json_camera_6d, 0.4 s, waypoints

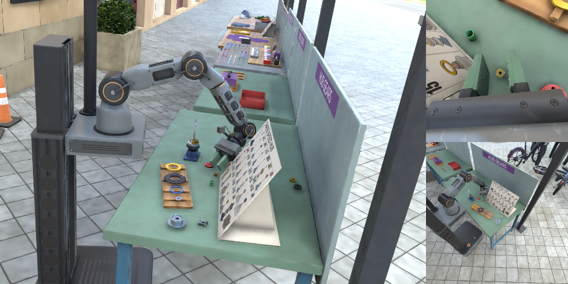R 16 86 1706, -61 71 -36, -74 -34 58, 28. Base. Camera 1617, 11 -92 -37
{"arm": {"position": [0.016, 0.086, 1.706], "rotation": [-0.289, -0.622, -0.728, -0.741, -0.337, 0.581], "gripper": 0.028}, "base": [0.000, 0.000, 0.000]}

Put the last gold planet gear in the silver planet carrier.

{"arm": {"position": [0.015, 0.089, 1.705], "rotation": [-0.291, -0.623, -0.726, -0.745, -0.329, 0.581], "gripper": 0.023}, "base": [0.000, 0.000, 0.000]}
